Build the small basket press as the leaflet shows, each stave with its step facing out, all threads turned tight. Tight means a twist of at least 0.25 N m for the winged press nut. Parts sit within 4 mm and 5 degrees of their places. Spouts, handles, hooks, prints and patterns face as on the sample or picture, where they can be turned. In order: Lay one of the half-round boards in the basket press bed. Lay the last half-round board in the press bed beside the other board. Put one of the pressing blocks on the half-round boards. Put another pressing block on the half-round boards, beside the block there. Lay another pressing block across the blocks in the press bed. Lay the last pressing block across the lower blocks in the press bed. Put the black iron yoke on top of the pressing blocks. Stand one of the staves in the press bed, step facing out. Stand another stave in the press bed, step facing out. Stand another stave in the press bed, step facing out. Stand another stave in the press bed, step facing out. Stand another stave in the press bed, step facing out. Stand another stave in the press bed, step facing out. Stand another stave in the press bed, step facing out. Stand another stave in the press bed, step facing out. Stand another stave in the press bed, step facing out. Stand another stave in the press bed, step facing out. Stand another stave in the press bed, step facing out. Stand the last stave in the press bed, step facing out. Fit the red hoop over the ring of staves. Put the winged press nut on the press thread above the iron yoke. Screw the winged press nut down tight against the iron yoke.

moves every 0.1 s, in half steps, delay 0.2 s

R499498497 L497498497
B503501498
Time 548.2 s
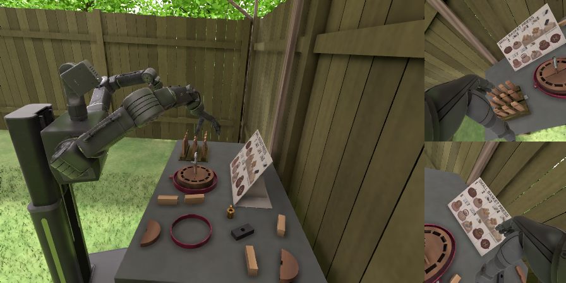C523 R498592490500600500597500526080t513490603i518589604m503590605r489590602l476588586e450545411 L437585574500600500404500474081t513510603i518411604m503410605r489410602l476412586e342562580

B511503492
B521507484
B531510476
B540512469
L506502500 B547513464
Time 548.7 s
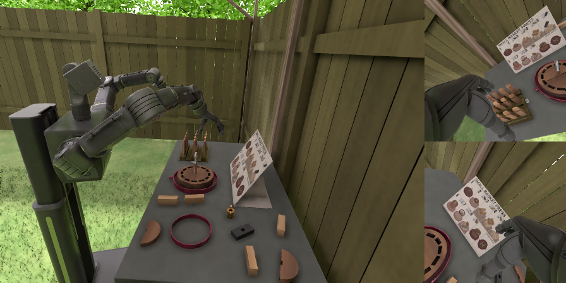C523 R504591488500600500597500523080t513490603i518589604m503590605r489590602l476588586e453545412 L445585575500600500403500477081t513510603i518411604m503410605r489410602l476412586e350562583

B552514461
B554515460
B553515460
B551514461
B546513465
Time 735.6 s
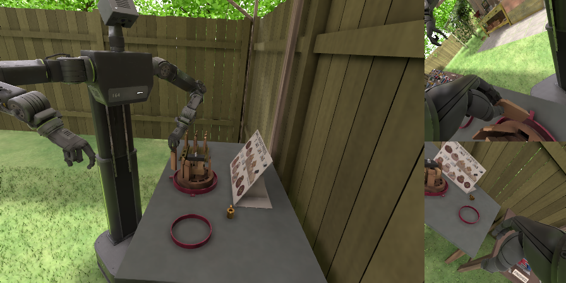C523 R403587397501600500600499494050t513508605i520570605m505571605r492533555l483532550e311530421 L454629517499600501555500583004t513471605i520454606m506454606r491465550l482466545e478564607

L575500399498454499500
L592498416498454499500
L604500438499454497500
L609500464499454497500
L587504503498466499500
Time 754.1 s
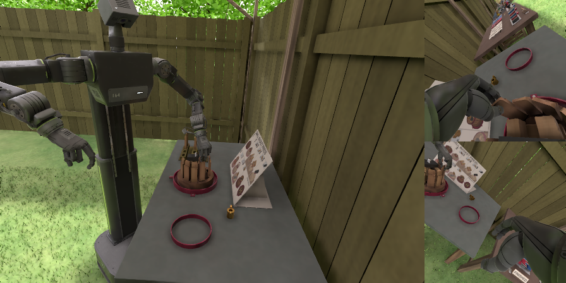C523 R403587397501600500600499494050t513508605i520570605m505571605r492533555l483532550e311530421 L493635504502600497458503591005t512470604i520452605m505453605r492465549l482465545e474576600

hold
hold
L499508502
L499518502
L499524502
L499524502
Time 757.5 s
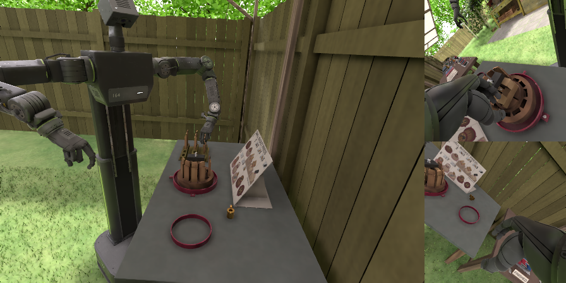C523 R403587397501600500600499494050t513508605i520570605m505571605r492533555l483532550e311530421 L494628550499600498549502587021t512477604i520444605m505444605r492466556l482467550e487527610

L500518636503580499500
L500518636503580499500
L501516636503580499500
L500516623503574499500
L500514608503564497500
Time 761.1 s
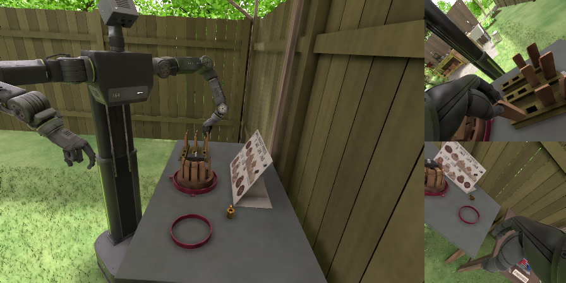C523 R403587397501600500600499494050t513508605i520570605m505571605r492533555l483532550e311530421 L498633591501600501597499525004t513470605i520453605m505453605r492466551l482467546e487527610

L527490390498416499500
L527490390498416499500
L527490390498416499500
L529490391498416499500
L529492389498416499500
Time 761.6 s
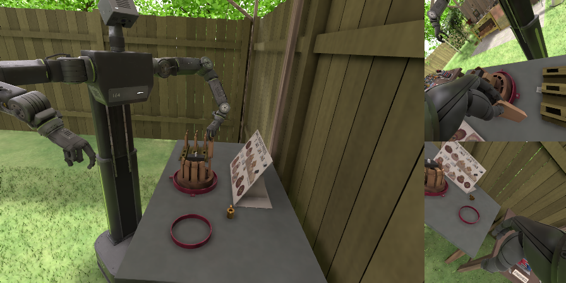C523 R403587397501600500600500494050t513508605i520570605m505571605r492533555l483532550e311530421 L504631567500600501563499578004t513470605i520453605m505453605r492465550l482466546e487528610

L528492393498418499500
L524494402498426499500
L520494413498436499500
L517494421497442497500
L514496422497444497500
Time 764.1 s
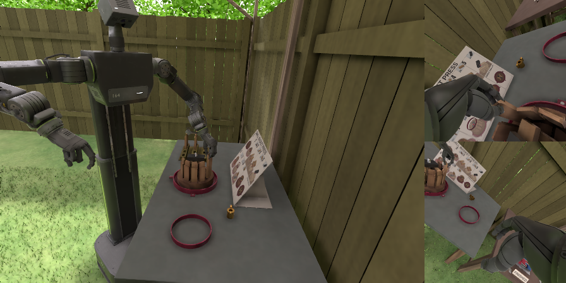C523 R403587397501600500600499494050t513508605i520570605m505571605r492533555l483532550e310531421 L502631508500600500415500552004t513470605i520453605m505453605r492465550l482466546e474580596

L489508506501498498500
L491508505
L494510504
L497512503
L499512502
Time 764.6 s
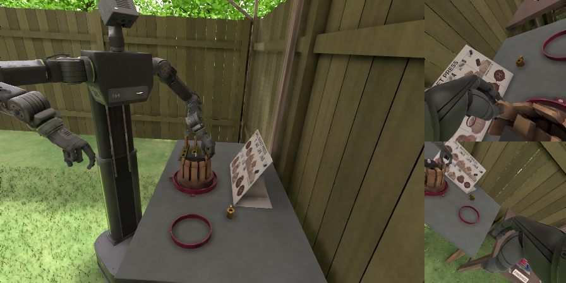C523 R403587397501600500600499494050t513508605i520570605m505571605r492533555l483532550e311531421 L500633509502600500414501551004t513470605i520453605m505453605r492465550l482466546e472581597

L499508502
hold
hold
hold
L499508502
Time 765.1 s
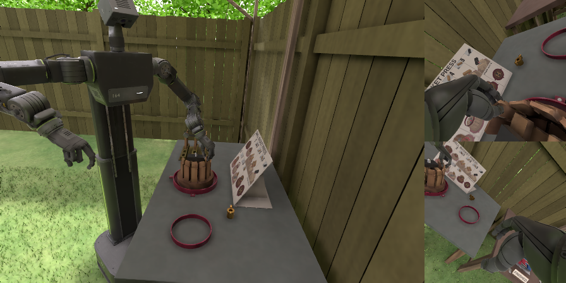C523 R403587397501600500600499494050t513508605i520570605m505571605r492533555l483532550e311531421 L499635509502600501414501551004t513470605i520453605m505453605r492465550l482466546e471582597

L501518503
L501524503
L501524503499498497500
L499520502
L499514502
L499508502500500500500
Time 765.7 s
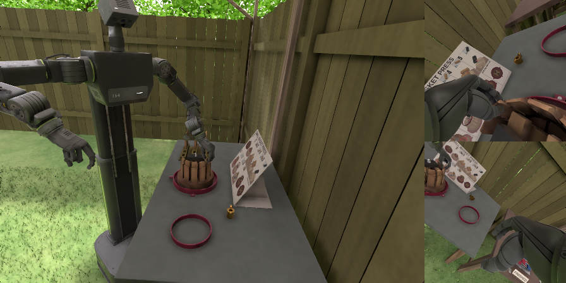C523 R403587397501600500600499494050t513508605i520570605m505571605r492533555l483532550e311531421 L500639509502600500414501551004t513470605i520453605m505453605r492465550l482466546e470583596

hold
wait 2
Lt500496499i499502499m500502499
L501500503t500499500i500500501m500500501
L502500501t500501500i500499500m500499500
L502498501t500502500i500498500m500498500
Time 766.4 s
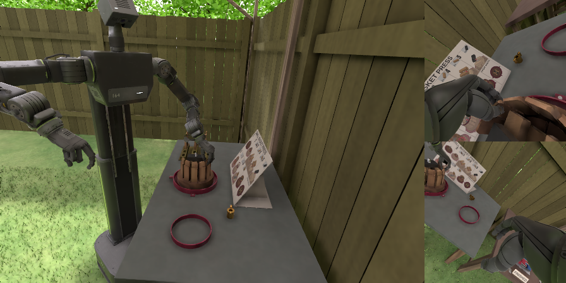C523 R403587397501600500600499494050t513508605i520570605m505571605r492533555l483532550e311531421 L500641509502600500414502550005t513470605i520453605m505453605r492465550l482466546e469584596

L502492501t500502500i500498499m500498499e509494499
L499482502t500503500i500497500m500497500
L499472502t500503500i500495500m500496500r500500501l500500501
L499464502r500501502l500501502
L499456502r500501504l500501503
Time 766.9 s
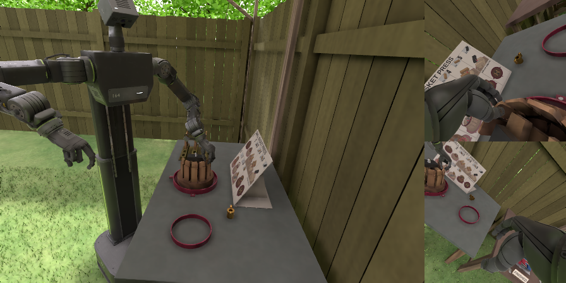C523 R403587397501600500600499494050t513508605i520570605m505571605r492533555l483532550e311531421 L500639509502600500414502550011t512473605i520450605m505450605r492465550l482466546e470583596

L499454502i500499500l500501503
L499460502r500500503
L499470502
L499482502l501500501
hold
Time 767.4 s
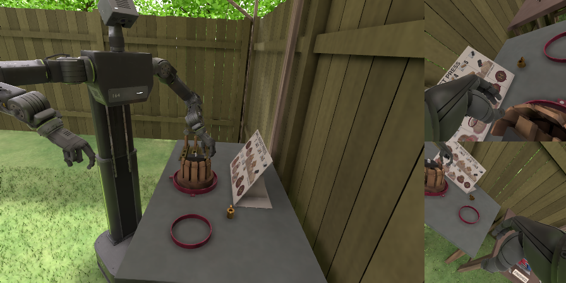C523 R403587397501600500600499494050t513508605i520570605m505571605r492533555l483532550e311531421 L500630509502600500414502550015t512475605i520447606m505447605r492466554l482467549e473581597

Lr500500501
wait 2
B501500503
B502499511
B504498523
B507497535
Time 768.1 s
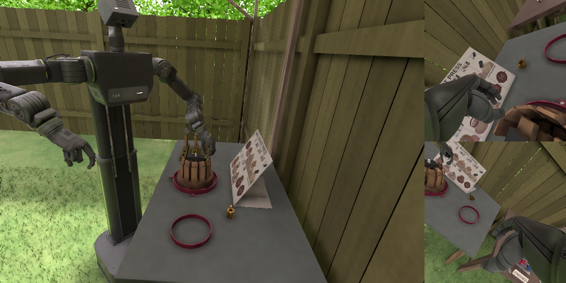C523 R403587397501600500600499494050t513508605i520570605m505571605r492533555l483532550e311531421 L500629509502600500413502550015t512475605i520447606m505447605r492466556l482467550e473580597

B510496545
B512495555
B513495563
B514494569
B515494573
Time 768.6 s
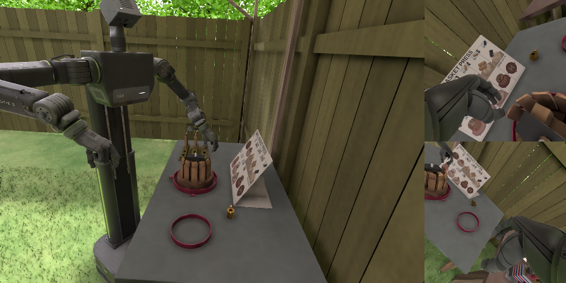C523 R424587397501600500600499509050t513508605i520570605m505571605r492533555l483532550e330531407 L504629522502600501407502537015t512475605i520447606m505447605r492466556l482467550e465580605

B515494576
B516494577
B516494575
B515494571
B513495566
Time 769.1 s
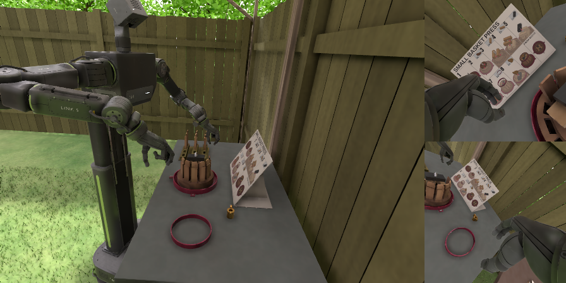C523 R464587407500600500593499536050t513508605i520570605m505571605r492533555l483532550e370531390 L506629549502600501401502510015t512475605i520447606m505447605r492466556l482467550e445580618

B512495559
B510496550
B508496540
B506497529
B503498517
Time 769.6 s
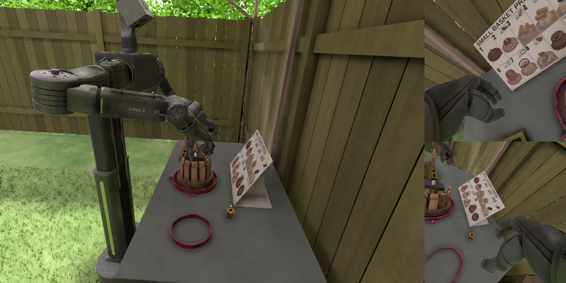C523 R495588423500600500582500557050t513508605i520570605m505571605r492533555l483532550e408531385 L502629571502600502401502486015t512475605i520447606m505447605r492466556l482467550e426580624

hold
hold
L495500513500502500500m500499500 B500500500
L495504528500504500500t500503500i500497500m500497500
L494506552500508500500
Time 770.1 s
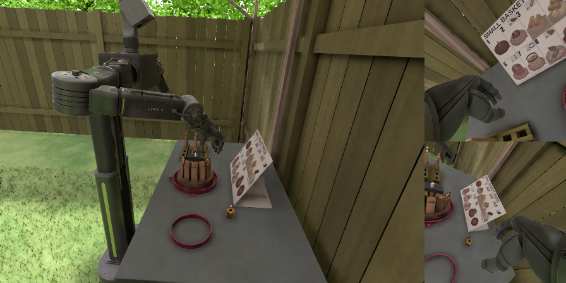C523 R502587428500600500579499562050t513508605i520570605m505571605r492533555l483532550e417531385 L500629576502600502402502480015t512475605i520447606m505447605r492466556l482467550e422580624

L491510572497512501500
L486512594497516501500
L483512607499518502500
L485512613500518500500
L486512611499518502500
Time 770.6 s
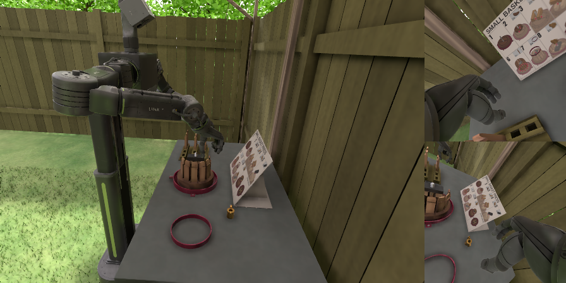C523 R502588428500600501579499562050t513508605i520570605m505571605r492533555l483532550e417531385 L499631588501600501401501487021t512478605i520444606m505444606r492466556l482467550e418569633

L488512599499516502500
L489510582499514502500
L492506557500510500500
L493504538500506500500
L494500519
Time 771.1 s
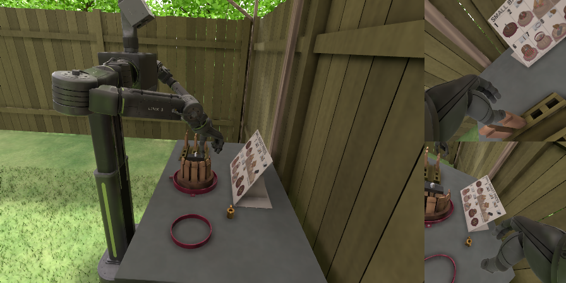C523 R502587428500600500579499562050t513508605i520570605m505571605r492533555l483532550e417531385 L496634611500600500400500500021t512478605i520444606m505444606r492466556l482467550e419547642

hold
hold
hold
L498514499t500497500i500503500m500503500
L498528499t501493499i499503499m500503499r500500499
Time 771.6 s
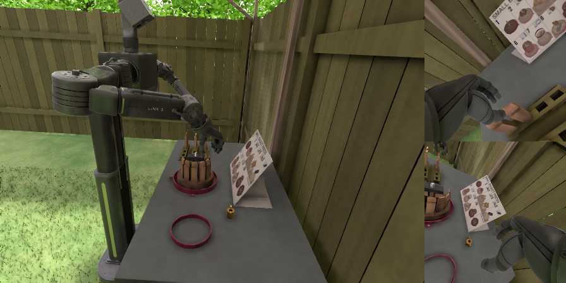C523 R502587428500600500579499562050t513508605i520570605m505571605r492533555l483532550e417531385 L495634616500600500400500503021t512478605i520444606m505444606r492466556l482467550e420543642

L498540499t500497500i500503500m500502500r499500500
L498544499t500495499i500502499m500502499r500500499
L498540499t500499500i500501500m500502500r500500501
L498532499t500496500i500505500m500505500
L498520499t500497500i500503500
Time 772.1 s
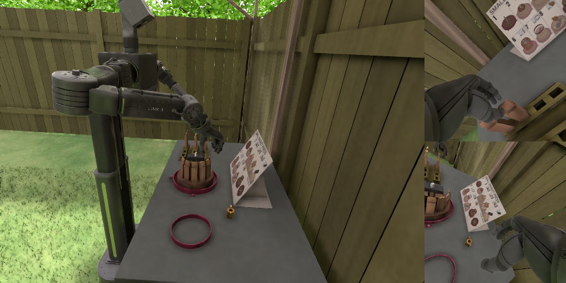C523 R502587428500600500579499562050t513508605i520570605m505571605r492533555l483532550e417531385 L495640616500600500400500503014t513473604i520447605m505447605r492466555l482467550e418550641

Lt500496500i500504500m500505500
Lt500496500i500505500m500505500
Lt500501500m500501500r500500499
Lt500498499i499500500m500501499
Lt501493497i499501499m500502498r500500498l500500499
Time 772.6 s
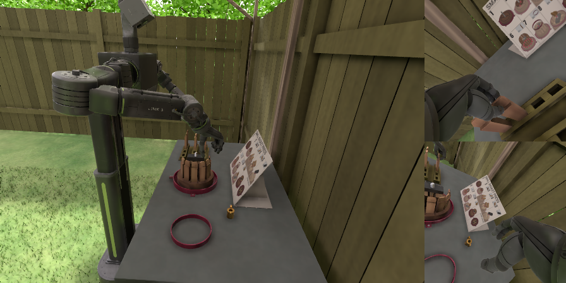C523 R502587428500600500579499562050t513508605i520570605m505571605r492533555l483532550e417531385 L495645616500600500400500503006t513470605i520451605m506452606r492466556l482467550e417555639

Lt501491498i499500499r500500497l500500498
L498496499t500493498i500502499m499503499
L498484499r500500497l500500498
L498468499500502500500i500503499l500500498
L498450495500504500500r500500498
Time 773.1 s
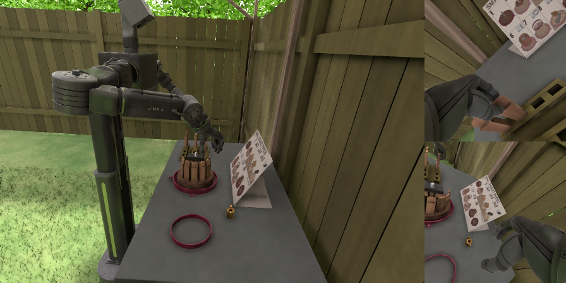C523 R502587428500600500579500562050t513508605i520570605m505571605r492533555l483532550e417531385 L495645616500600500400500503005t513469604i520451605m506452605r492466553l482467548e417555639

L501440487500512500500
L504450463500534500500r500499499l500499499
L509466439500556500500
L514482422500572500500
L514488415500580500500
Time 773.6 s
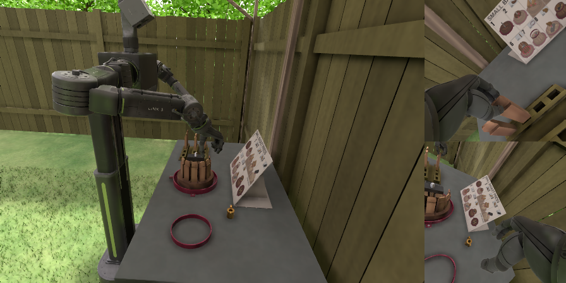C523 R502587428500600500579499562050t513508605i520570605m505571605r492533555l483532550e417531385 L496635613500600500401500511005t513469604i520451605m505452605r492466551l482467546e420545642

L516490412498582499500r499499499l500499499
L517492408498584499500
L516492405498584499500
L517490403498586499500
L516490405498586499500
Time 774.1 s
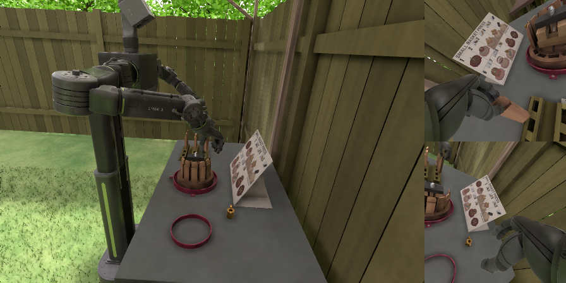C523 R502587428500600500579500562050t513508605i520570605m505571605r492533555l483532550e417531385 L499633596500600501423499564005t513469604i520451605m505452605r491465550l482466545e427549640

L516490407498584499500
L515492409498584499500
L517492410500584500500
L517492410500584500500
L517492410500582500500e595530424
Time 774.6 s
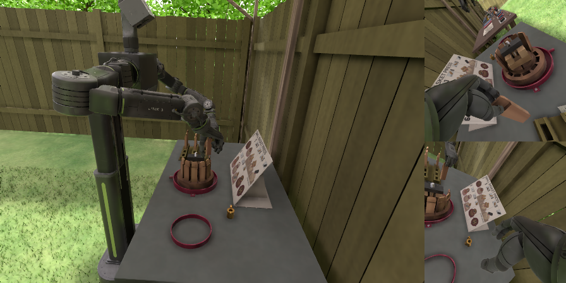C523 R502587428500600500579500562050t513508605i520570605m505571605r492533555l483532550e417531385 L503631575500600500478500597005t513469604i520451605m505452605r491465550l482465545e439565631

L515492409500582500500e604506423
L516490412500582500500e609486421
L516490412500582500500e612472413
L515492413500582500500e608464403
L513494413500580500500e604452391
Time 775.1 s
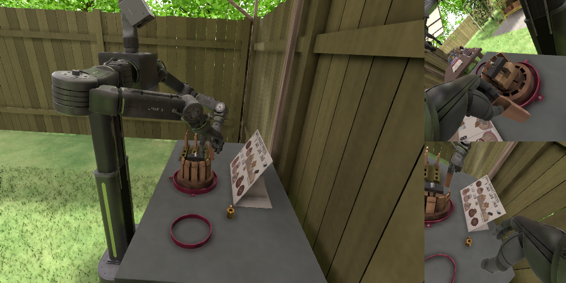C523 R502587428500600500579500562050t513508605i520570605m505571605r492533555l483532550e417531385 L507630554500600500541500591005t513469604i520451605m505452605r491465550l482465545e460570615

L508496415500576500500e595440387
L488500428501556498500e571440414
L468504446501534498500e542456448
L458506466501516498500e520476478
L462506481e508488490
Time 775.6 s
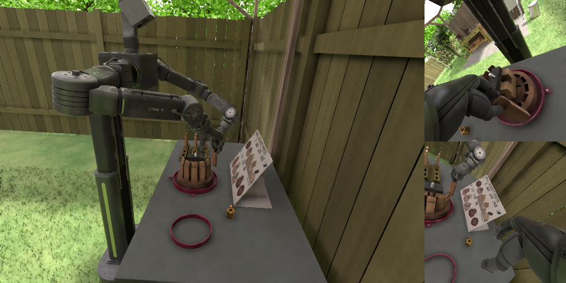C523 R502588428500600500579500562050t513508605i520570605m505571605r492533555l483532550e417531385 L510629535500600500585500553005t513469604i520451605m505452605r491465550l482465545e482560593

L477504493
L488502497
hold
hold
hold
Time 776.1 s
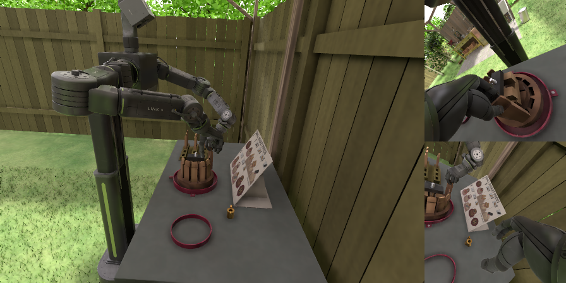C523 R502587428500600500579499562050t513508605i520570605m505571605r492533555l483532550e417530385 L504631530501600500588499547005t513469604i520451605m505452605r491465550l482465545e484556590

hold
hold
L499498504t500495499i499504499
L498498506
hold
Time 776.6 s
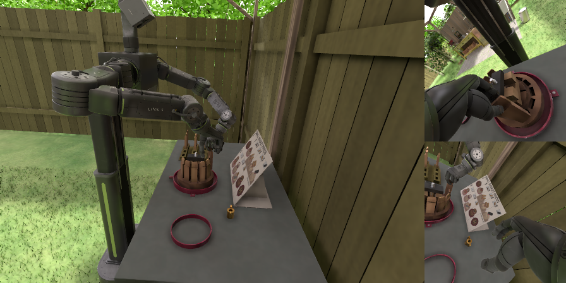C523 R502588428500600501579499562050t513508605i520570605m505571605r492533555l483532550e417531385 L504631529500600500588500547005t513469604i520451605m505452605r491465550l482465545e484556590

hold
hold
L494502500
L490504498500502500500e505494493
L488506497e508490490
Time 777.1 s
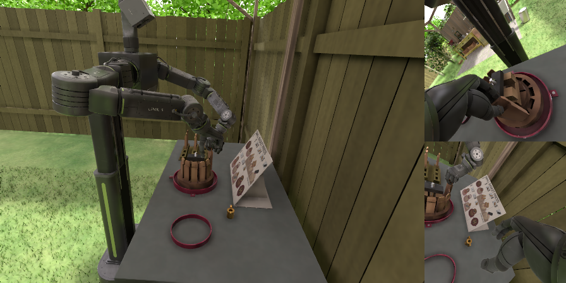C523 R502588428500600501579499562050t513508605i520570605m505571605r492533555l483532550e417531385 L504631530500600500588500547005t512470605i520452605m505453605r491465550l482465545e484556591

L488506497e508490490
L488506497501502498500
L490506498
L492508499
L496510500500502500500
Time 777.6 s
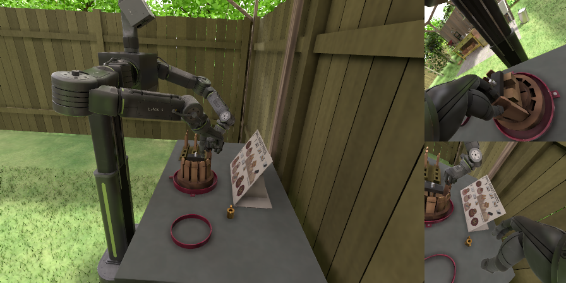C523 R502588428500600501579499562050t513508605i520570605m505571605r492533555l483532550e417531385 L502632529500600500589499546005t512470605i520452605m505453605r491465550l482465545e485555590

L497512503
L497512503
hold
L497502501
hold
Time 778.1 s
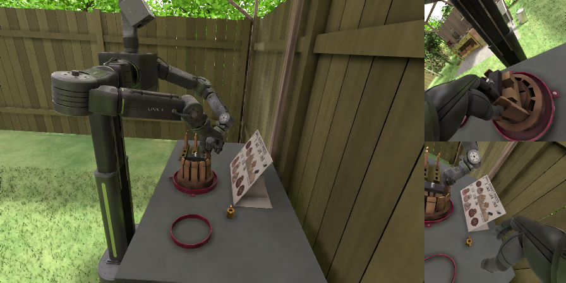C523 R502588428500600501579499562050t513508605i520570605m505571605r492533555l483532550e417531385 L501635529501600501589499545005t512470605i520452605m505453605r491465550l482465545e485556589

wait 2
L499508502
L499518502
L499524502500498500500
L497524501
L497520503
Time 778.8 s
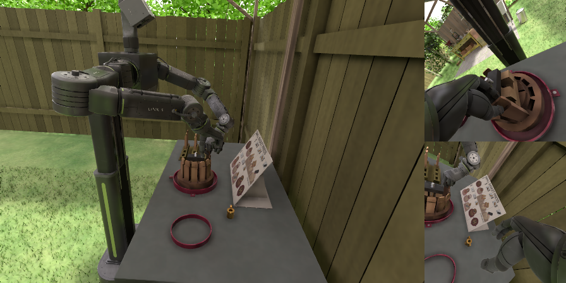C523 R502588428500600501579499562050t513508605i520570605m505571605r492533555l483532550e417531385 L501637528501600501589499545005t512470605i520452605m505453605r491465550l482465545e485557588

L497514503
L497508503
hold
hold
hold
